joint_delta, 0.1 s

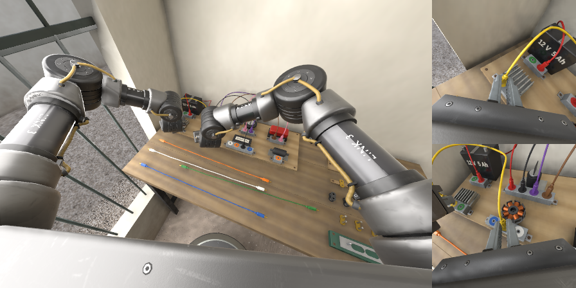R joints 95 -11 -120 87 -50 -41 -12, 606 102 57, 71 22 -66, 30 -95 0, 11. L joints 96 22 -124 96 -67 -45 12, 661 272 58, 68 31 -66, 42 -91 0, 11. Torso joints 737. Base. Camera 124 6 577, 63 5 -78, 8 -100 0

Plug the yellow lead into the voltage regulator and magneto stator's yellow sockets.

R473508513483506491465489 L487500495485521499482489 B500500500
